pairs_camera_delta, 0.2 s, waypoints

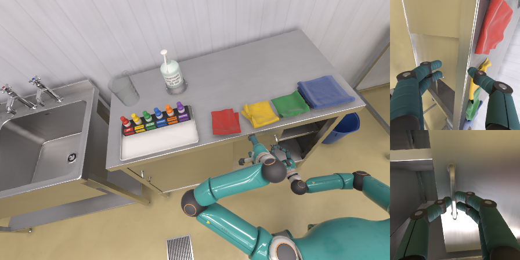R 459 101 1064, -21 -76 61, -96 29 3, 5, tips 0 -14 146, 12 8 145, -12 9 145. L 240 69 796, 1 -23 97, -25 -94 -22, 49, tips 0 34 145, 12 -33 147, -12 -33 147. Base. Camera 1665, -18 -50 -85

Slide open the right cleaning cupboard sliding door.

R: position x=-36 y=+9 z=+0 rotation rx=-0.2 ry=-1.2 rz=-1.0 grip=-5 thumb thumb_x=+0 thumb_y=+20 thumb_z=-10 index index_x=+0 index_y=-12 index_z=-5 middle middle_x=+0 middle_y=-10 middle_z=-5 | L: position x=-1 y=+0 z=+0 grip=+1 thumb thumb_x=+0 thumb_y=+0 thumb_z=+0 index index_x=+0 index_y=+0 index_z=+0 middle middle_x=+0 middle_y=-1 middle_z=+0 | base forward=+0 left=+0 turn_left=+0.0
